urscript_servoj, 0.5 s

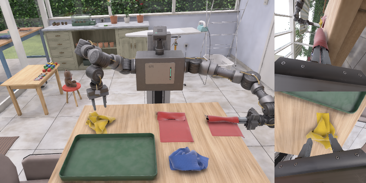R joints 135 37 -125 92 -84 34 106, 530 -360 153, 0 0 -100, 50 -86 0, 51. L joints 77 65 -100 61 -63 96 95, 479 439 18, 3 -100 2, 0 -2 -100, 5. Torso joints 493. Base. Camera 1459 -66 756, -88 -7 -48, -6 100 -4
servoj([2.3485, 0.6469, -2.1863, 1.6038, -1.4661, 0.5882, 1.8421]) # right
rq_move(138) # right
servoj([1.3522, 1.1384, -1.7437, 1.0677, -1.1039, 1.6828, 1.6638]) # left
rq_move(244) # left
set_torso([0.493])
set_base([0.000, 0.000, 0.0000])

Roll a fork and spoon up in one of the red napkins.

servoj([2.3491, 0.6466, -2.1865, 1.6030, -1.4667, 0.5889, 1.8412]) # right
servoj([1.2874, 1.1920, -1.6411, 1.1458, -1.1959, 1.6305, 1.5954]) # left
